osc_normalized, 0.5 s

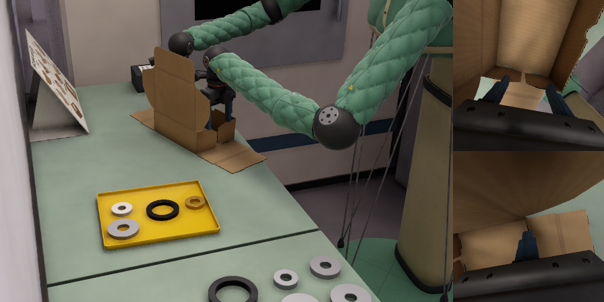R 821 -207 87, 33 21 -92, 54 -84 0, 0. L 662 -37 89, -1 -1 -100, -85 -53 2, 75. Base. Camera 928 1638 875, -15 -87 -47, -99 17 1

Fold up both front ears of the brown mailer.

[-0.002, 0.001, 0.002, 0.000, 0.000, 0.000, 0.99, 0.004, 0.001, -0.033, 0.000, 0.000, 0.000, -0.37, 0.000, 0.000, 0.000]
